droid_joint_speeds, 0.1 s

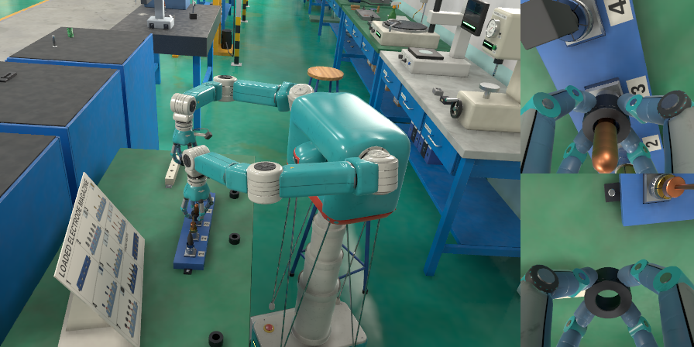R joints 72 58 -59 96 -92 96 -149, 488 -262 142, 0 1 -100, 93 36 0, 28, tips 0 -20 122, 21 0 122, 0 22 122, -21 0 122. L joints 90 13 -83 64 -88 79 -102, 488 -28 64, 0 -1 -100, -99 -17 0, 28, tips 0 20 121, 21 0 122, 0 -22 122, -21 0 122. Torso joints 460. Base. Camera 706 1149 936, -29 -81 -51, -95 30 7

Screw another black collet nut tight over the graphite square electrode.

[0.00, 0.00, 0.00, 0.00, 0.00, 0.00, 0.00, 0.89, 0.000, 0.000, 0.000, 0.000, 0.000, 0.000, 0.000, 0.000, 0.000, 0.000, 0.000, 0.000, -0.02, 0.02, 0.04, 0.02, 0.01, -0.01, -2.09, 0.89, 0.000, 0.000, 0.000, 0.000, 0.000, 0.000, 0.000, 0.000, 0.000, 0.000, 0.000, 0.000, 0.000, 0.000, 0.000, 0.00]
